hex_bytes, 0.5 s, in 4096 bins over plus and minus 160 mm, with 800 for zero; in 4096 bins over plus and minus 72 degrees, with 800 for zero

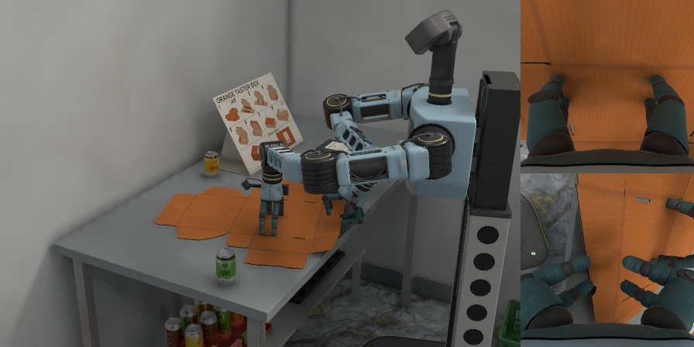R 214 889 1786, -52 85 11, -83 -53 16, 35, tips 19 -26 111, 19 25 109, -19 25 109, -19 -27 111. L 31 908 1807, -1 100 0, 19 0 98, 112, tips 19 66 131, 19 -66 131, -19 -67 131, -19 66 131. Base. Camera 922, 0 38 92, 100 0 0

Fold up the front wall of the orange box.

8068B57C983080C7F9B5F80080080080080080080080080080080C7F4800800800800800800170800800800800811802800800800800800800800800800
